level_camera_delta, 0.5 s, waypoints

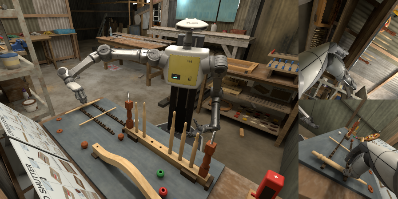R -451 568 966, 21 96 -19, 72 -29 -64, 27, tips 15 29 134, 26 72 135, 7 72 136, -11 44 71. L 335 760 951, -63 -77 -10, 50 -50 70, 104, tips 9 10 133, 25 -112 135, 6 -113 135, -11 -113 131. Base. Camera 1395, 1 49 87, 100 -2 0

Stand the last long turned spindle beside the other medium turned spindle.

R500531499500500500501t500500500r500500500 L501500500 B500500500
